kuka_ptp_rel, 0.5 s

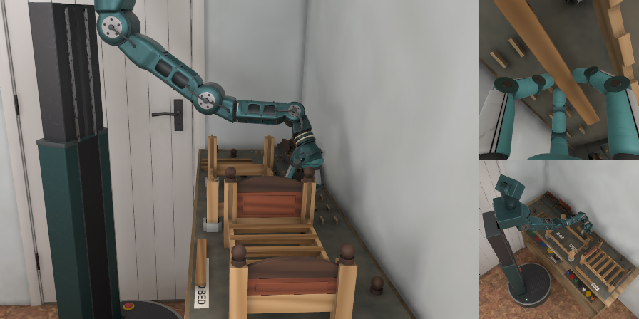R joints -11 48 41 -33 -64 -123, 663 60 79, 0 0 -100, -79 61 0, 23, tips 0 -16 150, 25 14 153, -12 7 151. Torso joints 770. Base. Camera 863 -1206 580, -30 91 -30, 95 32 2

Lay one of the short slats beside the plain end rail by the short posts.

PTP_REL {A1 -0.12, A2 -1.35, A3 5.32, A4 1.42, A5 -1.22, A6 4.30}
GRIP(8.1)
